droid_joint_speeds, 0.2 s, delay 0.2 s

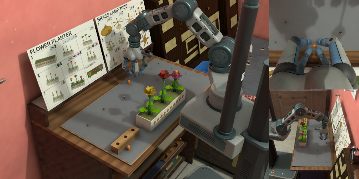R joints 44 -66 42 86 0 53 -35, 594 47 100, -1 0 -100, 55 84 -1, 27, tips 0 -23 157, 23 0 158, 0 23 157, -22 0 157. Torso joints 584. Camera -588 1130 1089, 61 -56 -57, -67 -74 1

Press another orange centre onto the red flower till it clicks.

[-0.11, 0.14, 0.18, -0.15, 0.00, -0.03, -0.03, 0.84, 0.000, 0.000, 0.000, 0.000, 0.000, 0.000, 0.000, 0.000, 0.000, 0.000, 0.000, 0.000, 0.000]
